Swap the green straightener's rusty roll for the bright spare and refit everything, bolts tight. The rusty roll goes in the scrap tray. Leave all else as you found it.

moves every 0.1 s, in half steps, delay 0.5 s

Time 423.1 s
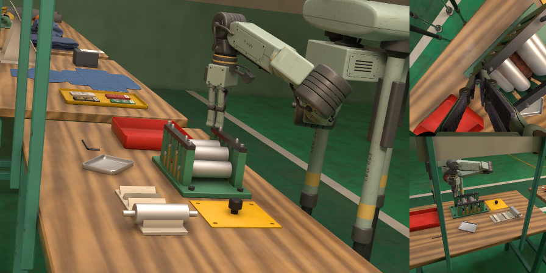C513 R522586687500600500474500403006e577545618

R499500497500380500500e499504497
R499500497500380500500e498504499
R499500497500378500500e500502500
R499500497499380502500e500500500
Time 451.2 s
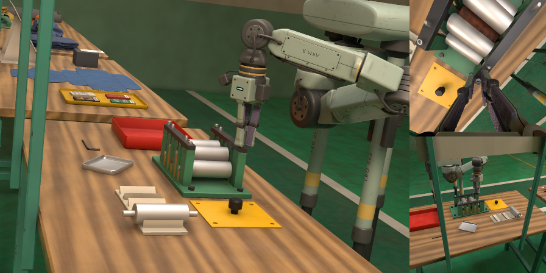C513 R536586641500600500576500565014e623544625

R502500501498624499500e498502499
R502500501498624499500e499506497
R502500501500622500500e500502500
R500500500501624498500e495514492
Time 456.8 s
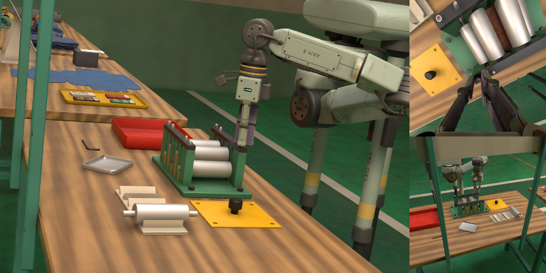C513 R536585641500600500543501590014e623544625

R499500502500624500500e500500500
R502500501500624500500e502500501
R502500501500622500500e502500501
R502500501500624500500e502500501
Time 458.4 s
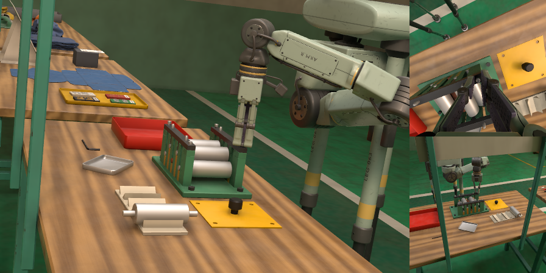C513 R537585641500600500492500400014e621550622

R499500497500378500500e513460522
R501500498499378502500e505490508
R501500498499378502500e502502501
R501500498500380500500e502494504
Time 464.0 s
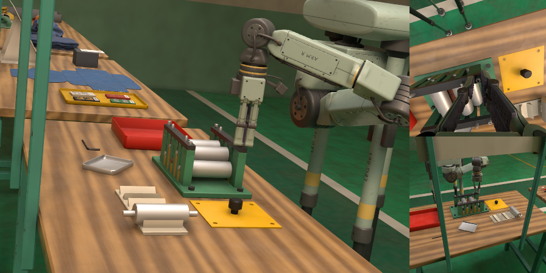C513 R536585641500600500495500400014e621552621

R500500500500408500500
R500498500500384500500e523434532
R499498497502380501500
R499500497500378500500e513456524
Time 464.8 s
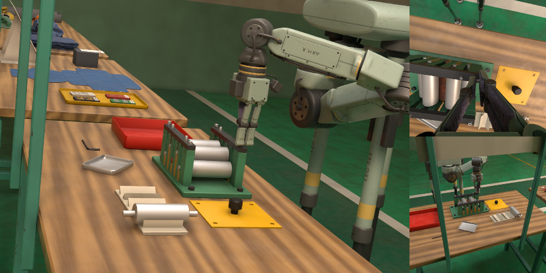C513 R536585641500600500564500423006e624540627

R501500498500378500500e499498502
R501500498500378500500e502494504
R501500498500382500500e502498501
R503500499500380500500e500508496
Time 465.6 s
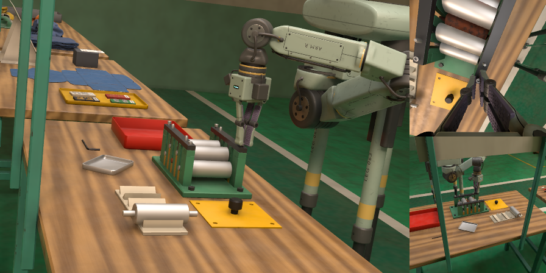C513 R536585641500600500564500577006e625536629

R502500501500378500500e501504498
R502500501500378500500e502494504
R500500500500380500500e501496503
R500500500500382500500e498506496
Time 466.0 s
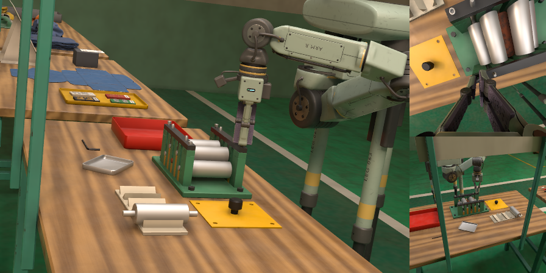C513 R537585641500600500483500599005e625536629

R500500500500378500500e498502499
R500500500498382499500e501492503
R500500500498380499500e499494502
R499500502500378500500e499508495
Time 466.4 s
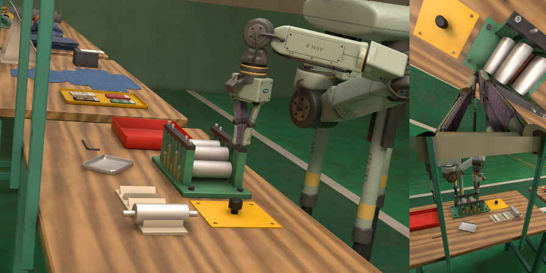C513 R537585641500600500414500550005e626536629

R500500500499386502500e502500501
R500500500500416500500e501496503
R500500500500450500508
R498500499500476500500
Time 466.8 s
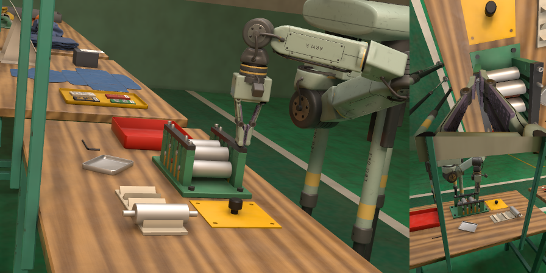C513 R537585641500600500406500466005e625536629

hold
hold
hold
hold
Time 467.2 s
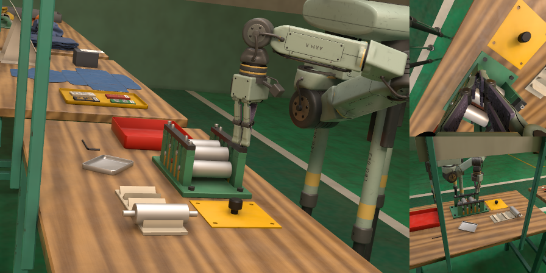C513 R537585641500600500443500418006e626536630

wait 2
R500496500500548500500e492530482
R500490500500596500500
R499488497500618500500e482550471
R499488497500618500500e486526485
R495486497501620498500e490502494
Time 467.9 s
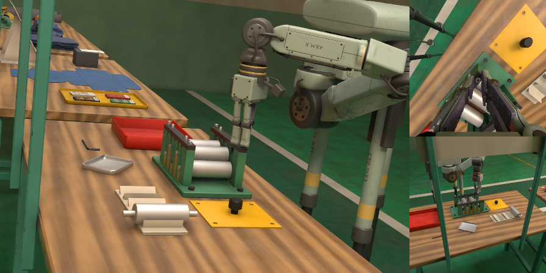C513 R537585641500600500446500416014e626535630

R489488496501616498500e487488499
R481490493498618499500e478494494
R475494492500616500500e473496491
R470494492500616500500e469498489
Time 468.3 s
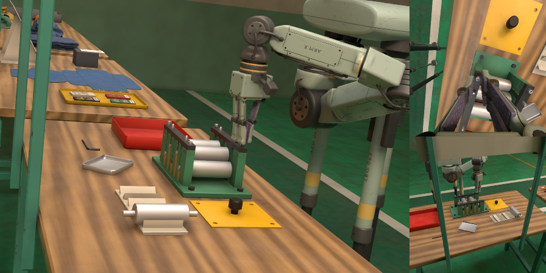C513 R536583641499600500406499466014e623544625

R468494491500618500500e466502487
R465494488500620500500e465500488
R461496488500618500500e459504487
R457500486500616500500e459498490
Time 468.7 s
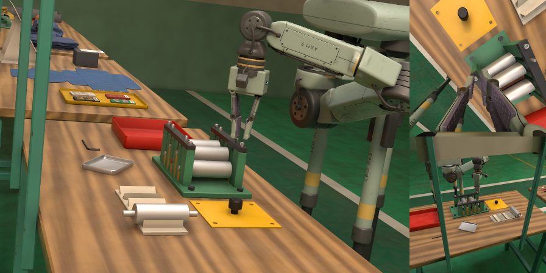C513 R534581640500600500413500549014e619542624

R454502487500618500500e459500490
R456500488499618502500e460498493
R459500487499616502500e464498495
R461502488500620500500e464500495
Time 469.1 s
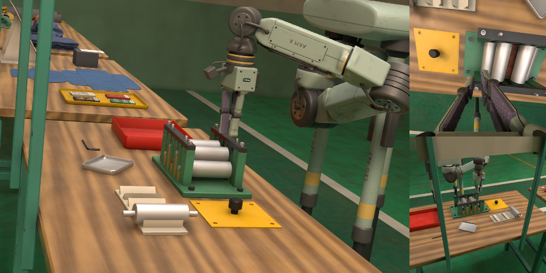C513 R526579637500600500480500598014e611543621

R464504490500620500500e465500496
R466506491500618500500e468504495
R468506491499618502500e472502497
R474510494500620500500e477508496
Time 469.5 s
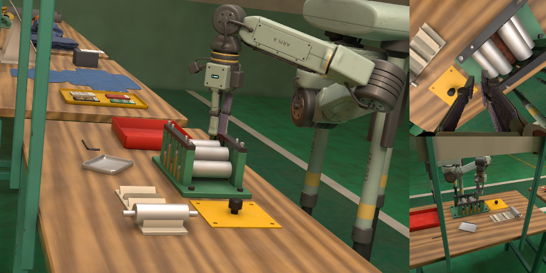C513 R517580635500600500560500580014e602542619

R482512494500618500500e485504498
R489514498500616500500e493508496
R497516498500618500500e501504498
R500520500500620500500e502510497
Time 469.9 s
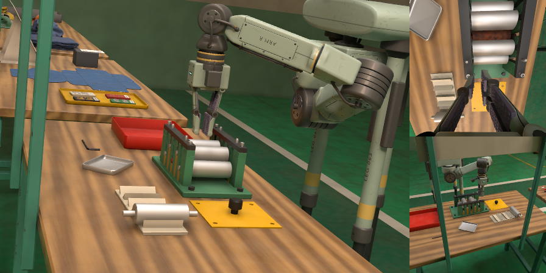C513 R510580633500600500600500506014e595543618

R500518500500610500500e500524493
R498510499500570500500
R500504500
hold
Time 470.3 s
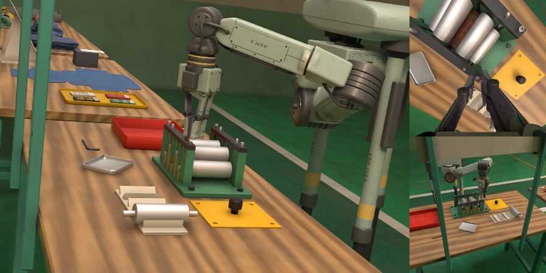C513 R506583632500600500569500428014e593544618

hold
R498500499500452500493
R498500499499406502500
R500498500499386502500
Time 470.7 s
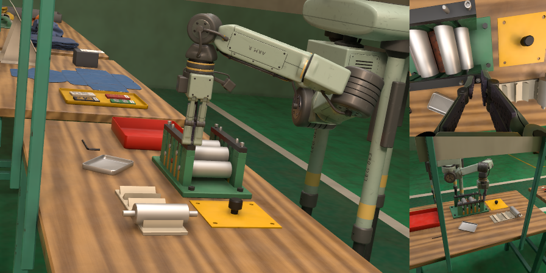C513 R506586631500600500513500401014e592548616

R501498498500384500500e513454517
R501500498500380500500
R501500498500382500500e505480508
R501500498500384500500
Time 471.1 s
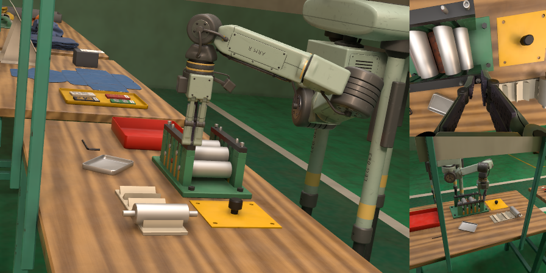C513 R506586631500600500535500406010e593545617

R501500498500384500500e500502500
R501500498500382500500e500502500
R501500498500386500500e500510496
R503500499500384500500e504498500
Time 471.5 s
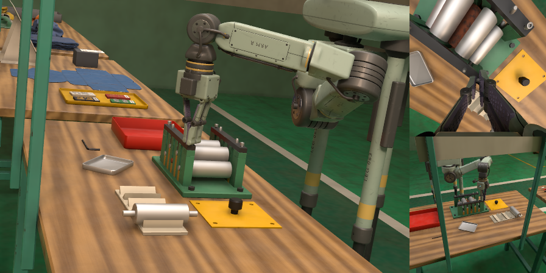C513 R506586631500600499593500464006e595537620

R503500499500382500500e503502499
R503500499500384500500e503494502
R503500499500384500500e503502499
R503500499500384500500e503496502
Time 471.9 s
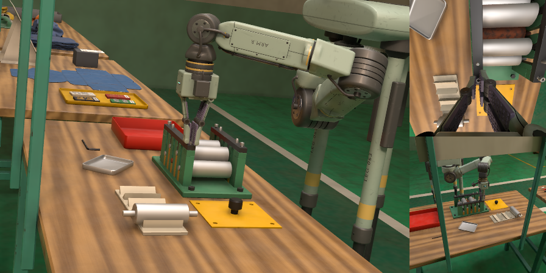C513 R506586631500600500589500546006e595537620

R502500501500382500500e500502500
R502500501500382500500e501504498
R502500501500384500500e500502500
R502500501500384500500e500500500
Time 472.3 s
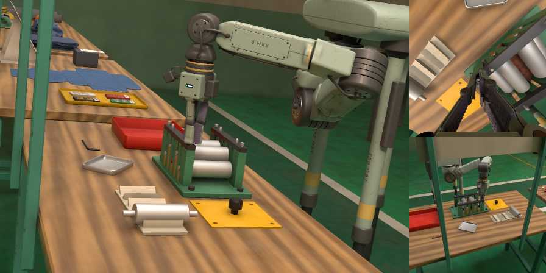C513 R506586631500600500524500597005e595537620

R500500500500384500500e500498500
R500500500500382500500e497504498
R500500500500384500500e499498502
R500500500500382500500e498502499
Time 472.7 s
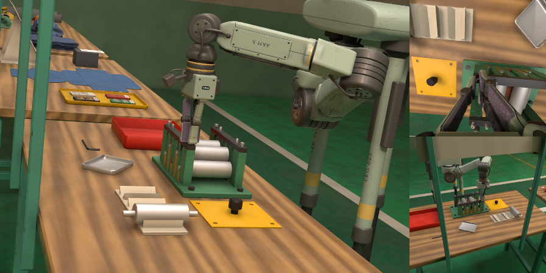C513 R506586631500600500442500582005e595537620

R500500500500382500500e501494503
R500500500500384500500e500490504
R500500500500388500500e501494503
R500500500498418499500
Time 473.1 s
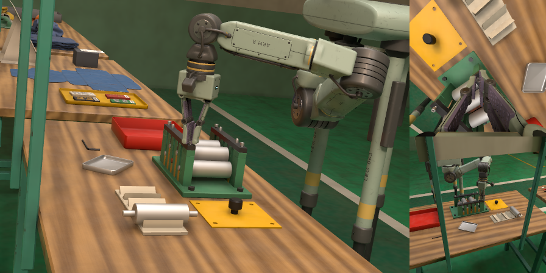C513 R506586631500600500401500511005e595537620

R500500500498458499508
R501500498500528500500
R501500498500588500500e494540483
R499500497500616500500
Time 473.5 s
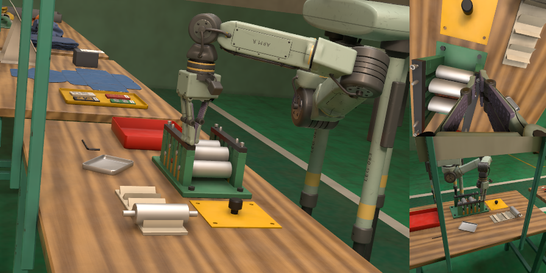C513 R506586632500600500426500433005e596536621

R498500499500624500500
R500500500500622500500
R500502500498622499500e493514496
R500502500498620499500e496502500
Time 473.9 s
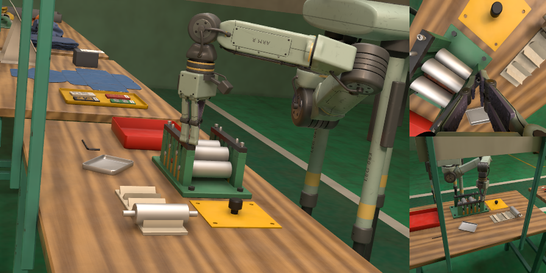C513 R506586631500600500432500426013e595538620

R500500500501624498500e499494502
R500498500501624498500e498502499
R498500499500622500500e502496501
R498500499500624500500e500500500
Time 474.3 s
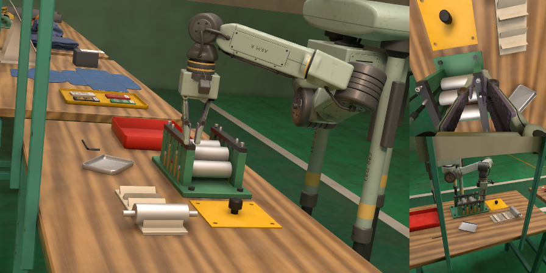C513 R506586631499600500400499506014e593546617

R500500500500622500500e501492503
R500500500500624500500
R500500500500622500500e500498500
R497500501500622500500
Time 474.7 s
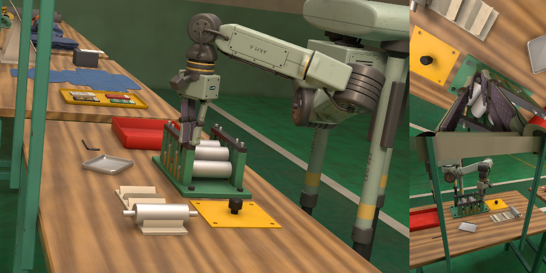C513 R506586631500600500442500582014e593545617

R499500502500622500500e499494502
R499502502500624500500e500502500
R500500500498622499500e501492503
R500500500500624500500e498504499
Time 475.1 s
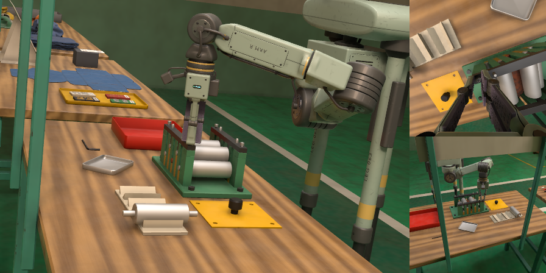C513 R506586631500600500527500596014e593546617

R500498500501624498500e501492503
R500500500501624498500e498502499
R499500502500622500500e501492503
R501502503500622500500
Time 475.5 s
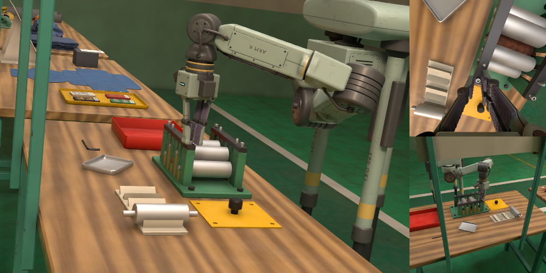C513 R506586631500600500592500540014e593545617

R502500501500620500500e500502500
R500500500500624500500e500502500
R501498498500614500500
R502500501500574500500
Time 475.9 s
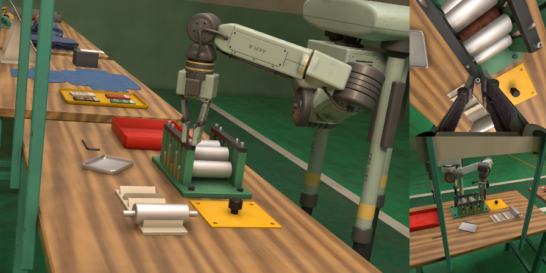C513 R506586631500600500588500452014e593545617

hold
hold
hold
R498500499500452500493
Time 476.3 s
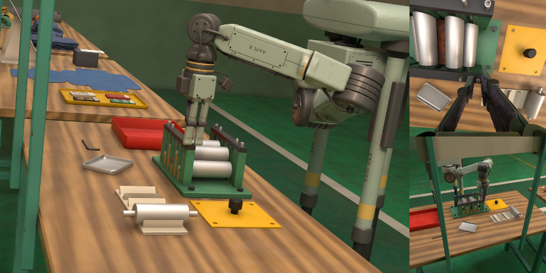C513 R506586631500600500519500402014e592547617

R498500499500404500500e509460512
R500500500500380500500
R500498500500380500500
R501500498500378500500
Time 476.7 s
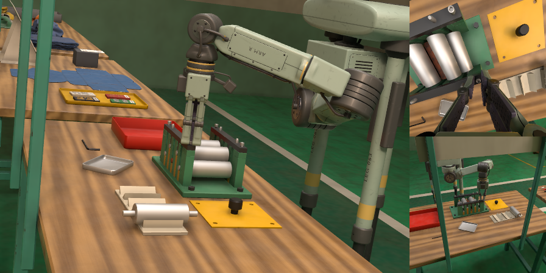C513 R506586632500600500497500400014e592548616

R501500498500382500500e505482508
R501500498500382500500e502492504
R501500498500378500500e501502498
R501500498500380500500e503496502
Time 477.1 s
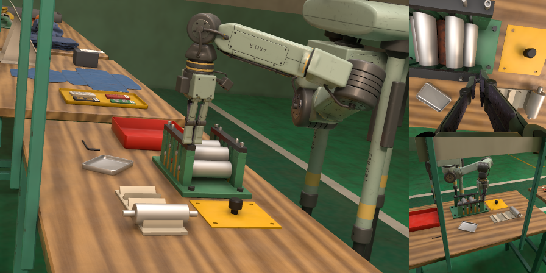C513 R506586632500600500560500420006e594540619

R501500498500378500500e503502499
R503500499500378500500e501504498
R503500499500380500500e501502498
R503500499500382500500e502498501
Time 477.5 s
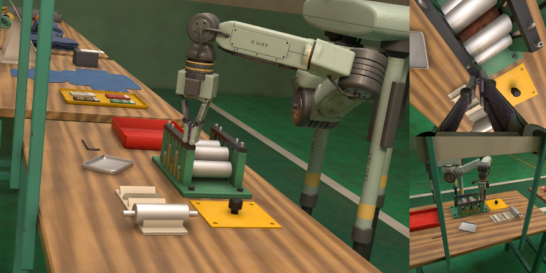C513 R506586631500600500600500494006e595537620

R503500499500378500500e502498501
R503500499500380500500e501506498
R502500501500382500500e502498501
R502500501500382500500e500500500
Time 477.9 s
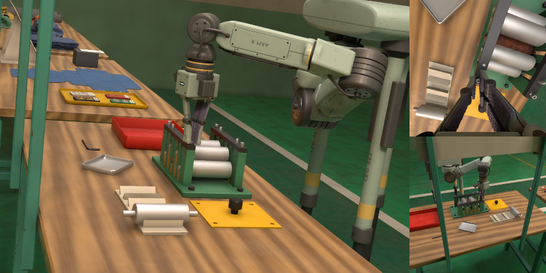C513 R506586631500600500569500573006e595537620

R502500501500380500500e501496503
R502500501500382500500e498504499
R502500501500378500500e501494503
R500500500500380500500e498500499
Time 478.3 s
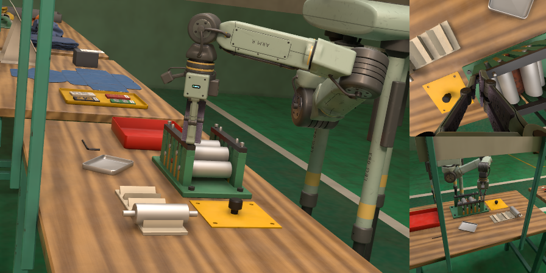C513 R506586631500600500488500599005e595537620

R500500500500380500500e498502499
R500500500500382500500e498502499
R500500500500380500500e501494503
R500500500500378500500e499498502
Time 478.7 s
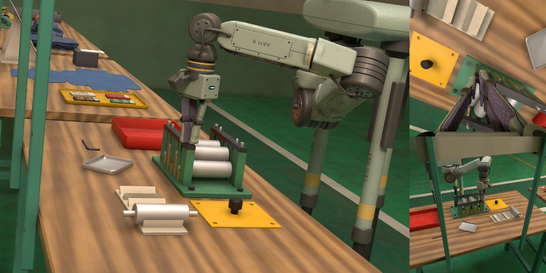C513 R506586631500600500416500554005e595537621

R500500500500384500500
R500500500500414500500
R500500500500458500508e501486505
R501500498498528499500
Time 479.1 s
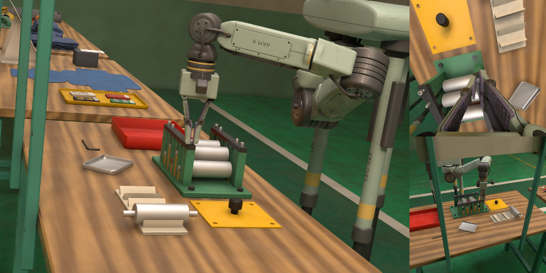C513 R506586631500600500404500471005e595536621

R501500498498588499500
R500500500500618500500
R500500500500620500500e489552479
R500500500501622498500
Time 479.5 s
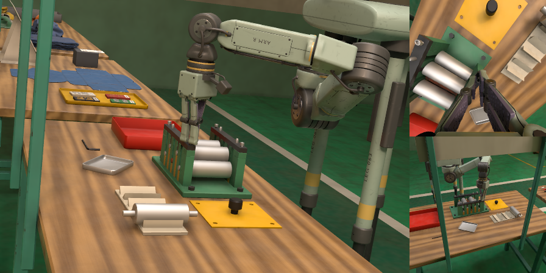C513 R506586632500600500446500416005e596533622

R498502499499622497500e492526490
R499500497498622499500e497506498
R500500500500622500500e502496501
R500500500500622500500e500500500
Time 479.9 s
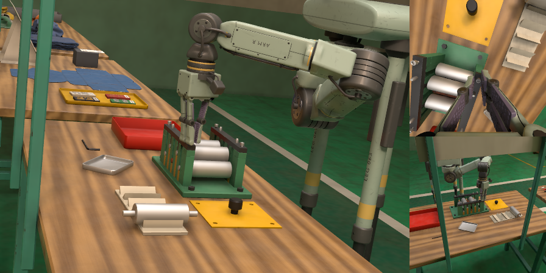C513 R506585631500600500407500463014e594542618

R498500499500622500500e502496501
R498500499500624500500e500500500
R500500500500622500500e499496502
R500500500501622498500e498502499
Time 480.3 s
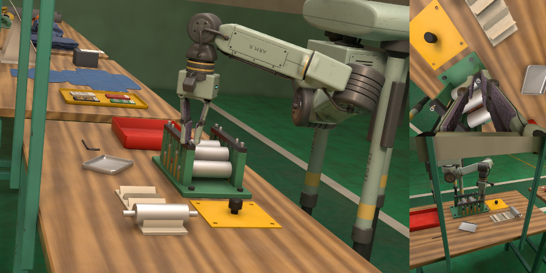C513 R506586631500600499413500549014e593545617

R500500500500624500500e499498502
R497500501500622500500e500500500
R499500502500624500500e499496502
R499500502500624500500e498502499
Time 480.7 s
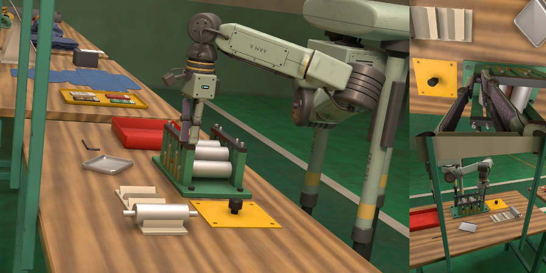C513 R506586631500600500483500598014e593545617

R500500500500624500500e497508498
R500500500500622500500e498502499
R500500500498624499500e498502499
R502500501498622499500e499496502
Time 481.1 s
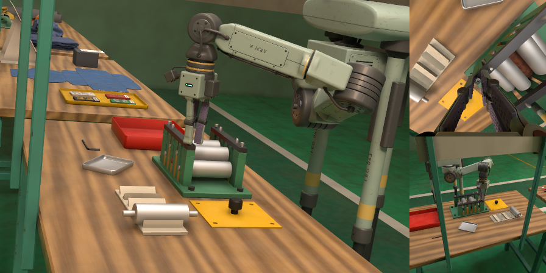C513 R506586631500600500566500575014e593545617

R501500503501622498500e500500500
R500500500501624498500e502494501
R500500500500620500500
R502500501500620500500
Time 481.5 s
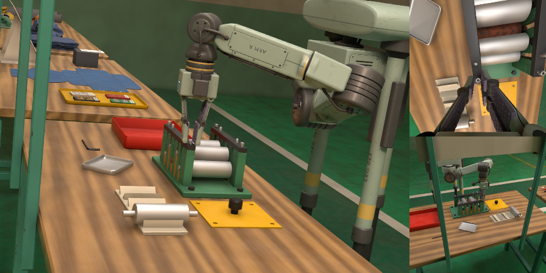C513 R506586631500600500600500495014e593545617

R502500501500614500500e494522494
R500500500500574500500
R500500500
hold
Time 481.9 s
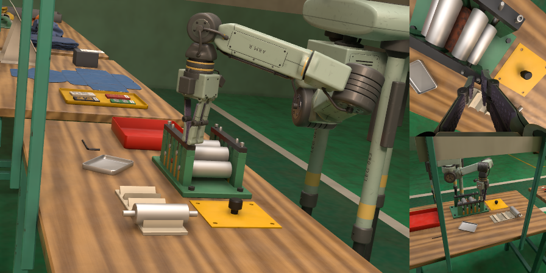C513 R506586631500600500559500419014e593546617

hold
R500500500500452500493e505476508
R500500500500404500500
R500498500500380500500
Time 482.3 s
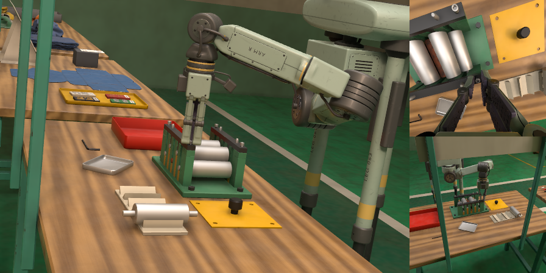C513 R506585631500600500497500400014e592549616

R498498499500382500500
R501500498500382500500
R501500498499380502500e507472511
R501500498500378500500e505480508
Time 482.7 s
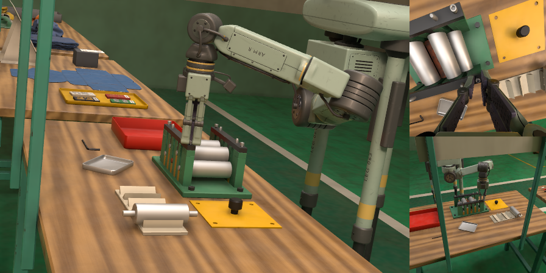C513 R506586631500600500520500402013e593545617

R501500498500380500500e501494503
R501500498500378500500e501496503
R501500498500380500500e499506497
R503500499500380500500e502496501
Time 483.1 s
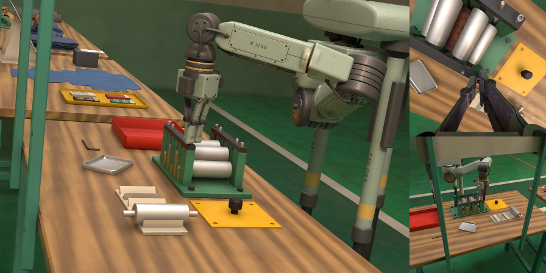C513 R506586631500600500588500452006e595538620

R503500499500382500500e503500499
R503500499500378500500e502498501
R503500499500380500500e501506498
R503500499500380500500e501496503
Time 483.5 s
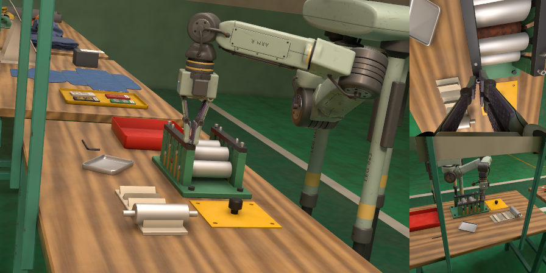C513 R506586631500600500593500537006e595537620

R502500501500378500500e502500501
R502500501500380500500e501502498
R502500501500380500500e501502498
R502500501500380500500e502496501
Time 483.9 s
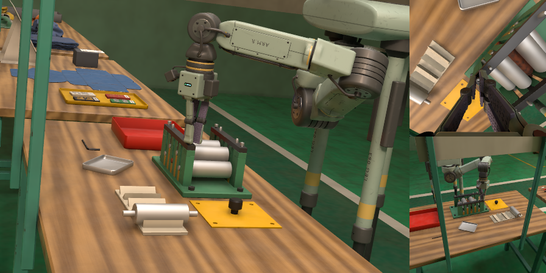C513 R506586631500600500532500595005e595537620

R502500501500382500500e501496503
R500500500500378500500e498504499
R500500500500380500500e499498502
R500500500500378500500e500500500
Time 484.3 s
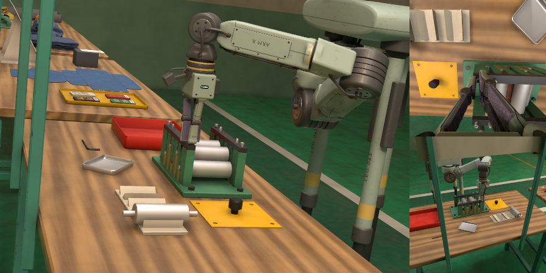C513 R506585631500600500447500585005e595537620

R500500500500380500500e501494503
R500500500500380500500e497504498
R500500500500384500500e501494503
R500500500500416500500
